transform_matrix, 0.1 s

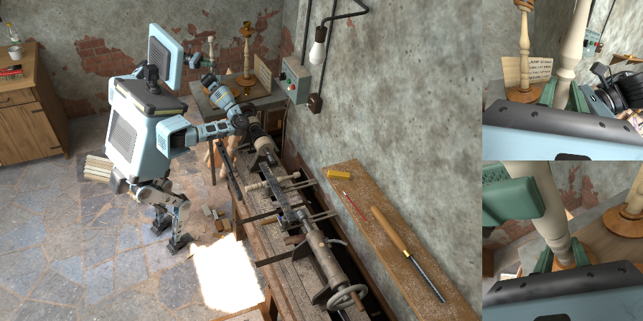R 530 47 1140, 62 61 -49, 70 -71 1, 34. L 524 48 1241, 54 -84 -3, -84 -54 -2, 27. Base. Camera -635 -1521 2450, 46 52 -72, 75 -67 -1
right matrix: 0.341 0.703 0.624 0.530 0.347 -0.711 0.611 0.047 0.874 0.009 -0.486 1.140; gripper: 0.034
left matrix: -0.003 -0.841 0.541 0.524 -0.032 -0.540 -0.841 0.048 0.999 -0.020 -0.026 1.241; gripper: 0.027
base: 0.000 0.000 0.000

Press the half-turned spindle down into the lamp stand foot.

right matrix: 0.353 0.703 0.617 0.531 0.354 -0.711 0.608 0.047 0.866 0.003 -0.500 1.132; gripper: 0.000
left matrix: 0.010 -0.843 0.538 0.526 -0.043 -0.538 -0.842 0.048 0.999 -0.014 -0.042 1.235; gripper: 0.000
